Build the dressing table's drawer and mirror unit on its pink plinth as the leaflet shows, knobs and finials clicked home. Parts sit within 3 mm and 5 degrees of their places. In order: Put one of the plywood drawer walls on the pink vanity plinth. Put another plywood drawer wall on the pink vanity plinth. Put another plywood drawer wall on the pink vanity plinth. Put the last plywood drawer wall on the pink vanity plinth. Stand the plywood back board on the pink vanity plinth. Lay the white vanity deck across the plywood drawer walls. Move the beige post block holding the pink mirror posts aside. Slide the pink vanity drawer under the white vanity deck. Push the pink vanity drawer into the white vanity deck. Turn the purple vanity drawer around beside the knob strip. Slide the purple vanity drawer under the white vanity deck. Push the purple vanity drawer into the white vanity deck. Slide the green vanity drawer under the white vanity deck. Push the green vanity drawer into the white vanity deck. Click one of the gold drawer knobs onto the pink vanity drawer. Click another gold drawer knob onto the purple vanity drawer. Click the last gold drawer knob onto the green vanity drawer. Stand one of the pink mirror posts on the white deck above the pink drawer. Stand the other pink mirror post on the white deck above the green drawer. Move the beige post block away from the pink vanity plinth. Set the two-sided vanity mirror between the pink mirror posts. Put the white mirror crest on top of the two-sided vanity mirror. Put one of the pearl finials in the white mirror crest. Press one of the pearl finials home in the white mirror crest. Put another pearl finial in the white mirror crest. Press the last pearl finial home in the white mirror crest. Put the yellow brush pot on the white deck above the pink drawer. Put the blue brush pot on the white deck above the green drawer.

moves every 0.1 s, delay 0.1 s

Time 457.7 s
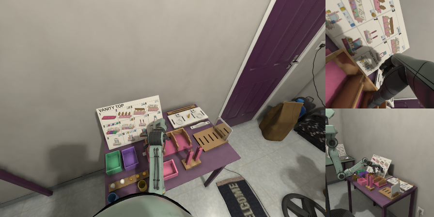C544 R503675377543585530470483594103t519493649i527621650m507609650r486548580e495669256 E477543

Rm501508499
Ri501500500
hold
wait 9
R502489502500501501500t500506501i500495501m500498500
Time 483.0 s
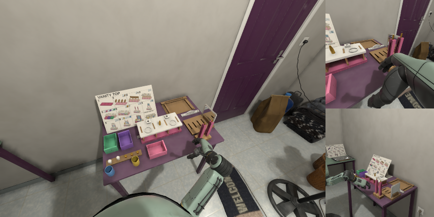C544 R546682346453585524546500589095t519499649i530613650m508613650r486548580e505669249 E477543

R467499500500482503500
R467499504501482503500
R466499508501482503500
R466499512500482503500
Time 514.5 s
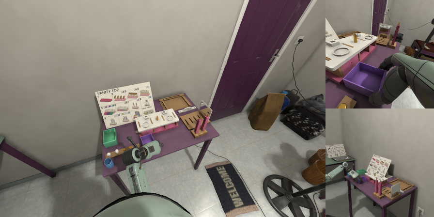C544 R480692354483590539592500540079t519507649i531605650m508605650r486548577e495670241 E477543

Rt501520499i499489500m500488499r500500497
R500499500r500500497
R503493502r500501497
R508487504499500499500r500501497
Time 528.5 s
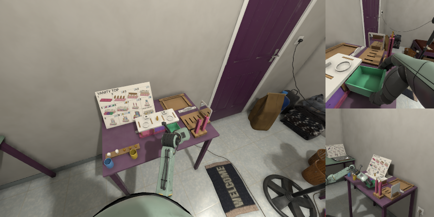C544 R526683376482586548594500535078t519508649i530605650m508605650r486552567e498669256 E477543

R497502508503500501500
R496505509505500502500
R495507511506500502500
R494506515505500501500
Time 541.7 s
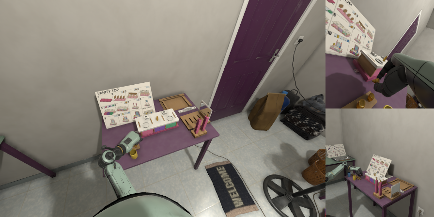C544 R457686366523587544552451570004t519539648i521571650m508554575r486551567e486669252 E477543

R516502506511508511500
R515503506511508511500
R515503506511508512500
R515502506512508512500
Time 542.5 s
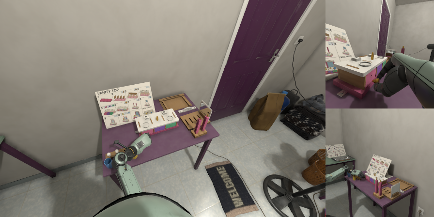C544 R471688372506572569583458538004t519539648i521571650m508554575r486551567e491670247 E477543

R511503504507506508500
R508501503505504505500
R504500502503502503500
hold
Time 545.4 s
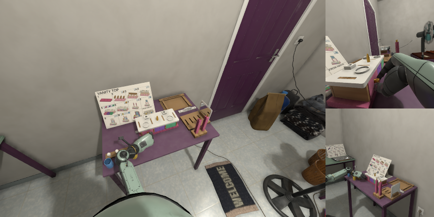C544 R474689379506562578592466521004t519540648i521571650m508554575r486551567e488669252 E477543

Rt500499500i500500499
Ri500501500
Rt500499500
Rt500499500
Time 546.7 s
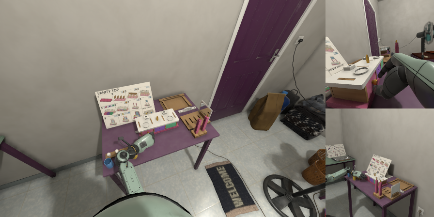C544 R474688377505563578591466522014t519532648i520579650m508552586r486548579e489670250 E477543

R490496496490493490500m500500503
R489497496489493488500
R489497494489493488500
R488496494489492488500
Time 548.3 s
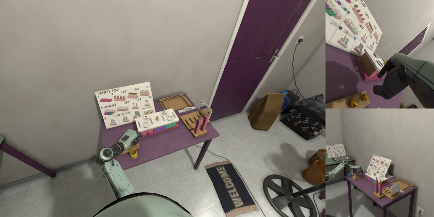C544 R456683365537587534534454582014t519532648i520579650m508552590r486548580e482668255 E477543

R487498494489492488500
R488498494489493489500
R488498494489493489500
R488498494488493488500
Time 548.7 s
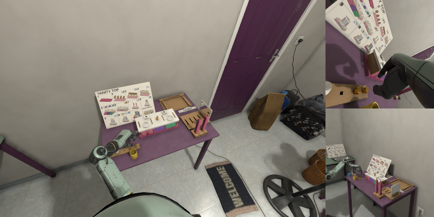C544 R451682362549584524516464592014t519532648i520579650m508552590r486548580e478667258 E477543

R488498494488492488500
R487499494489492489500
R488503494489493489500
R489507495490494490500
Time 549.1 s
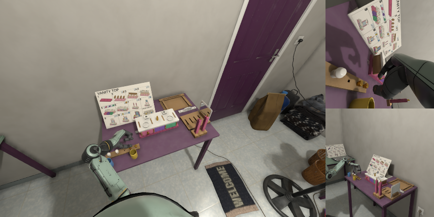C544 R446681358562577517500479598014t519532648i520579650m508552590r486548580e473666261 E477543

R492515496493495493500
R496519498496497496500
R499514499498499498500
hold
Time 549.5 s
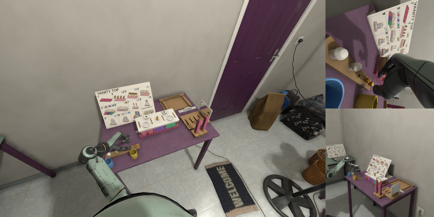C544 R443687357570571513491491599014t519532648i520579650m508552590r486548580e471665262 E477543

hold
hold
R500505501500500501500
R499511502
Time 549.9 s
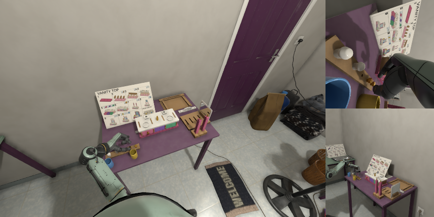C544 R443688357570570513490491599014t519532648i520579650m508552590r486548580e471665262 E477543

R499514501
R500513500t500501500i500499500
R500509500t500504500i500496500
R500503500
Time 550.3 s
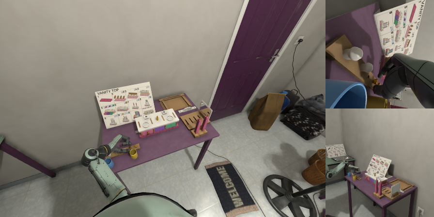C544 R443694357570571513491491599013t519533648i520579650m508552590r486548580e471665262 E477543

R500501500t500504500i501495500
Rt500503500i501495500
Rt500503500i501495500
Rt500503500i500495500
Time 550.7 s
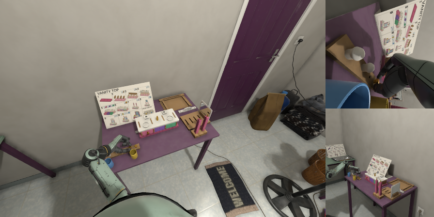C544 R442694357569571513490491599006t520537648i521573650m508552590r486548580e471665262 E477543

Rt500501500i500499500
Rt500504499i500495498m500500498r500500498
R500498500t501509498i502492497m500499496r500500496
R500491500t501510497i502491497
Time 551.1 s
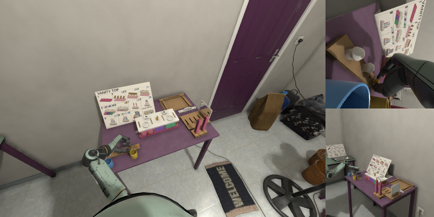C544 R442694357569571513490491599005t520538649i521571650m508552589r486548579e472665262 E477543

R501483500500500501500t501511497i502491497m500500496r500500496
R505476502502501503500i501491497m500500496r500500497
R510474504505504506500m500500496r500500497
R516482506508506509500m500500496r500501497
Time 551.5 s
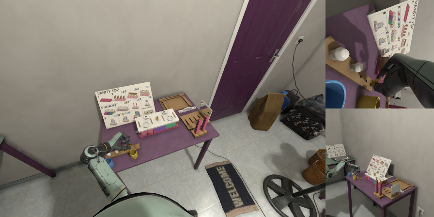C544 R444686358567573514492488599003t520539648i522571650m508552583r486548574e472665262 E477543

R519491508510507511500
R521496509511508511500m500500496r500501497
R521498509511508511500
R521499508511507512500m500501497r500501497
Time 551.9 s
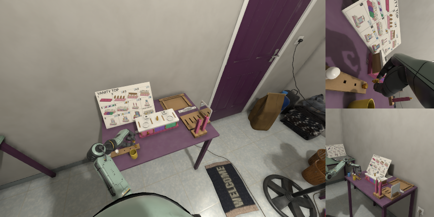C544 R452682361555581518507474596003t520539648i522571650m508552579r486550570e476666260 E477543

R520499508512507512500
R521499508512508512500
R521499508511508511500m500501499r500501499
R521499508511508511500
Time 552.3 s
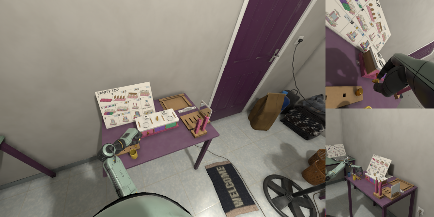C544 R461682365542587527524460589004t520539648i522571650m508553576r486551568e482668256 E477543

R520499508511508512500
R520500508511507512500
R521500508512507511500
R521500508512508511500
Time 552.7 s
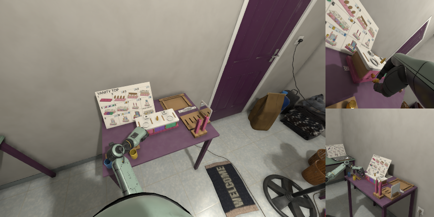C544 R469682370529588538542453578004t520539648i522571650m508554576r486551567e487669253 E477543

R520499508511508512500
R520500508511508512500
R520500508511508512500
R520500508511507512500
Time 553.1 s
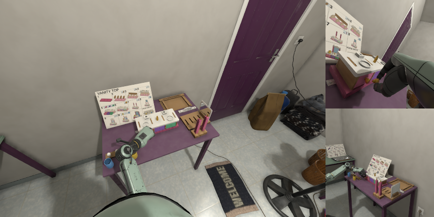C544 R478682374518585550560450563004t520539648i522571650m508554576r486551567e490670250 E477543

R520500507512507511500
R520500507512508511500
R520501508511508512500
R520501508511508512500
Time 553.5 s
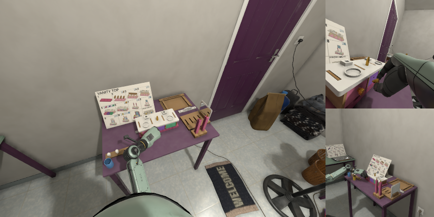C544 R486681378509578562575453547004t520539648i522571650m508554576r486551567e492670247 E477543

R520501508511508512500
R520504508511508511500
R518509507510507510500
R512516505507505508500
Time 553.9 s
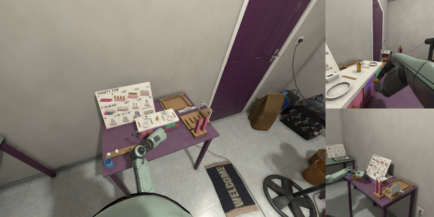C544 R495683382504568573588462530004t520539648i522571650m508554576r486551567e493670247 E477543

R507520502504503505500
R503514501
hold
hold
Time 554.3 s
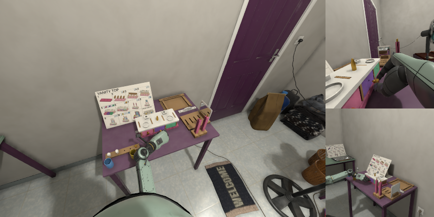C544 R498689383502564577591467525004t520539648i522571650m508554576r486551567e494670247 E477543

hold
R499500500501502500500
R498500501502503500500
R498500501501503500500
R498500502501503500500
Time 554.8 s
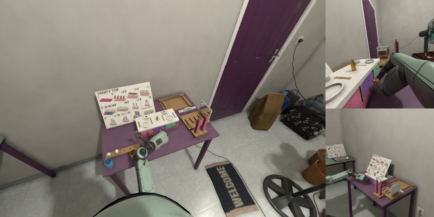C544 R497689384504563578591466522004t520539648i522571650m508554576r486551567e493670247 E477543

R498500504
R498500506
R498500506
R498500506
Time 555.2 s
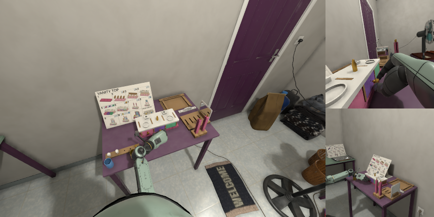C544 R496689385506562578592466519004t520539648i522571650m508554576r486551567e492670250 E477543

R498500505
R498500504
R498500504
R498500504
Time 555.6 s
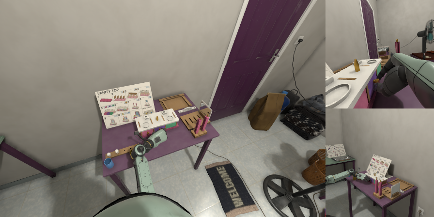C544 R496689388506562578592466519004t520539648i522571650m508554576r486551567e491669252 E477543

R499499503
hold
R499500502
hold
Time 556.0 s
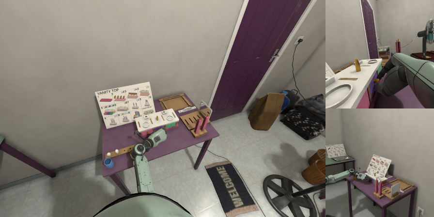C544 R495689388507562578592466519004t519539648i521571650m508554576r486551567e491669253 E477543

R499500501
R500500498
R501500495
R502500495
hold
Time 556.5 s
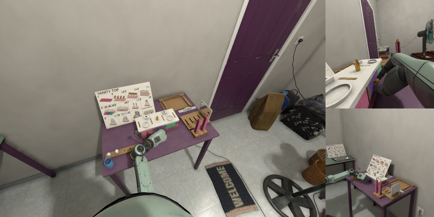C544 R496689387506562578592466519004t520539648i521571650m508554576r486551567e492669252 E477543

hold
hold
hold
hold
R499500502
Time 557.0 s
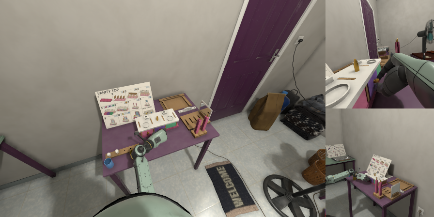C544 R496689387506562578592466519004t520539648i521571650m508554576r486551567e492670252 E477543

R498500504t500507498i501493498
R498500504t500502499i500498499
Rt500499500i500501500
R500499500
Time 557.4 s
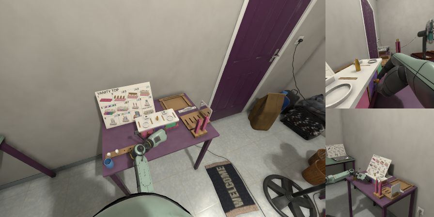C544 R495689388507562578592466519005t519538648i521572650m508554576r486551567e491669253 E477543

Rt500499500
Ri500501500
Rt500497500i499503500
Rt501494500i499507500m500499503r500499504
Rt500495500m500500505r500499506
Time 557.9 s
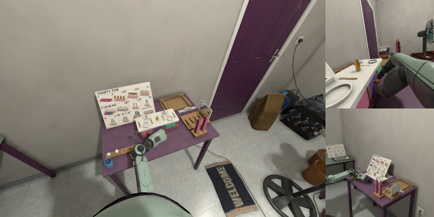C544 R495689388506562578592466519009t519536648i521575650m508554576r486551567e491669253 E477543

Rt500498500m500497507r500499506
R500499499t500501500i500501500m500499508r500499506
R502496492m499501505r500499506
R503493485498500499500m499502504r500499505
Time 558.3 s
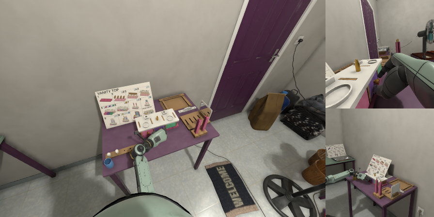C544 R496688387506562578592466519014t519533648i521580650m508551585r486549576e491669253 E477543

R497494486494498495500m500500503r500499503
R489495492491495492500m500500503
R485497494488494490500m500500502
R484497493487494490500
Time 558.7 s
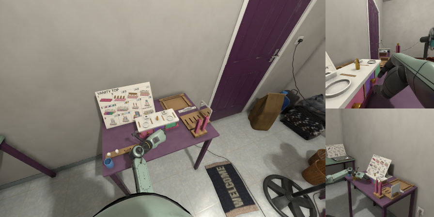C544 R493686382509569572588460528014t519533648i521580650m508552589r487548580e492670249 E477543

R483496493486494490500
R483495493486494489500
R482496493486494489500
R483497493487494489500
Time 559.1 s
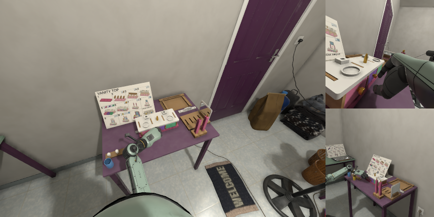C544 R486685378515581557577454544014t519533648i521580650m508552589r487548580e491670251 E477543

R483497493487494489500
R482497493486494490500
R482497494486494490500
R483498494486493489500
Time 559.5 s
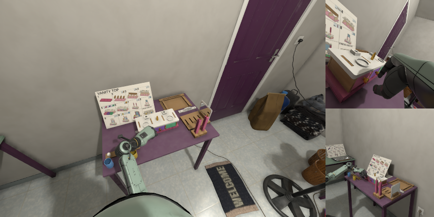C544 R478684374525588541564453560014t519533648i521580650m508552589r487548580e488669255 E477543

R483497493486494489500
R483497492486494490500
R482497493486494490500
R482498493487494489500
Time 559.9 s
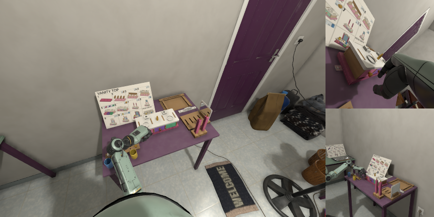C544 R471683370537589526550458576014t519533648i521580650m508552589r487548580e483668259 E477543

R481498493487494489500
R482499493486494490500
R483498493486494490500
R482498493486494490500
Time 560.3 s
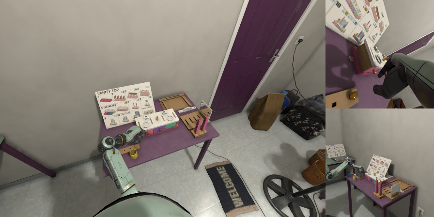C544 R464682366550586512536467587014t519533648i521580650m508552589r487548580e478666264 E477543

R482498493486494489500
R482499493487494489500
R483503492487494490500
R484507492487495491500
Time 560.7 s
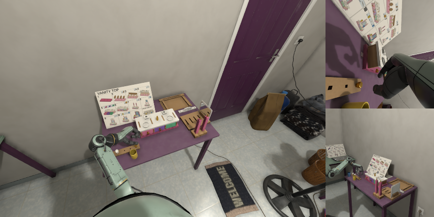C544 R456681363564577500523481596014t519533648i521580650m508552589r487548580e471663269 E477543

R488514495491496493500
R493520497495497496500
R498514499497499499500
R500504500
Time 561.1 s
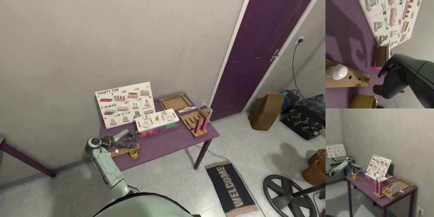C544 R453687360571570495516491598014t519533648i521580650m508552589r487548580e467661270 E477543

R500500500
hold
R500501500
R499506501
R499511501501500500500
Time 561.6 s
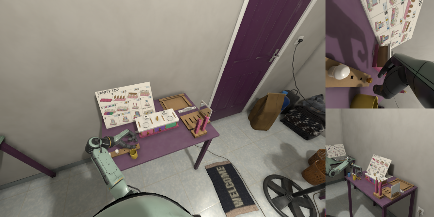C544 R452688360571571494516492598014t519533648i521580650m508552589r487548580e467661270 E477543

R499513501
R500513500i500499500
R500509500500500501500t500504500i500495500
R500504500
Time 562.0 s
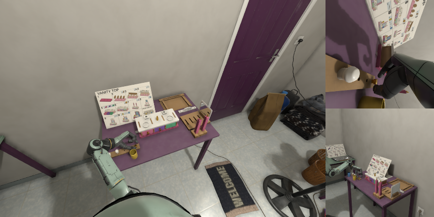C544 R452693361571570495516491598014t519533648i521580650m508552589r487548580e468662270 E477543

Ri500495500
Rt500503500i501495500
Rt500503500i501495500
Rt500503500i501495500
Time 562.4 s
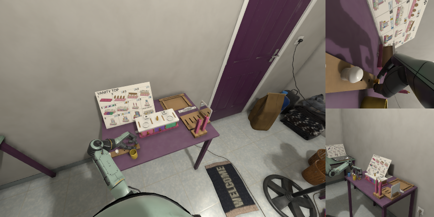C544 R452694361570571495516491598006t520537648i521573650m508552589r487548580e468662270 E477543

Rt500501499i500498499
Rt500505499i500495498m500500498r500500498
R500499500t501509498i501491497m500500496r500500496
R501492500t501510497
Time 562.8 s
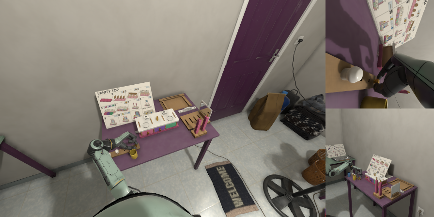C544 R452694361570571495516491598005t520538648i521571650m508553589r487548579e468662270 E477543

R503486500501501501500t501510497i502491497m500500496r500500496
R511489501503503505500i502490497m500500496r500500497
R520495503506505509500m500500496r500500497
R526498504508506511500m500500496r500501497
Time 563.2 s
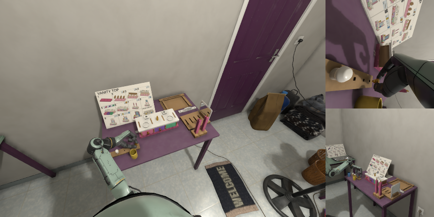C544 R454690361568574495519489598003t520539648i522571650m508553583r487548574e469662270 E477543

R528498504509507513500
R529498504510508513500m500500496r500501497
R529498505511508512500
R529498506511507512500m500501497r500501497
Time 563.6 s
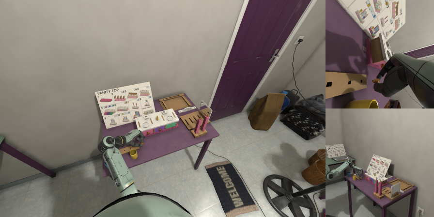C544 R465690363552586499532481593003t520539648i522571650m508553579r487550571e478665265 E477543

R528498507511507513500
R528499507511507512500
R528499507511507511500r500501499
R528499508512507511500
